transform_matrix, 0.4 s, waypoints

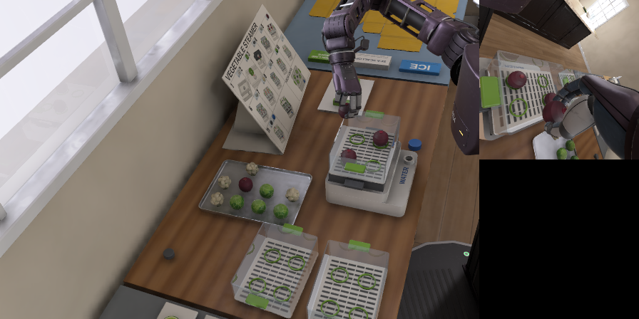R 381 -75 210, 18 5 -98, -27 96 0, 33, tips 13 16 104, 21 61 105, 5 62 105, -9 36 47, -18 35 43. Base. Camera 539 998 1057, 9 -73 -67, -99 -1 -13
matrix: -0.946 -0.269 0.180 0.381 -0.265 0.963 0.046 -0.075 -0.185 -0.004 -0.983 0.210; gripper: 0.033; thumb: 0.013 0.016 0.104; index: 0.021 0.061 0.105; middle: 0.005 0.062 0.105; ring: -0.009 0.036 0.047; little: -0.018 0.035 0.043
base: 0.000 0.000 0.000

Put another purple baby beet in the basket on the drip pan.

matrix: -0.910 -0.383 0.161 0.352 -0.377 0.924 0.070 -0.073 -0.175 0.003 -0.985 0.157; gripper: 0.018; thumb: 0.014 0.028 0.102; index: 0.020 0.055 0.104; middle: 0.005 0.056 0.103; little: -0.018 0.035 0.042
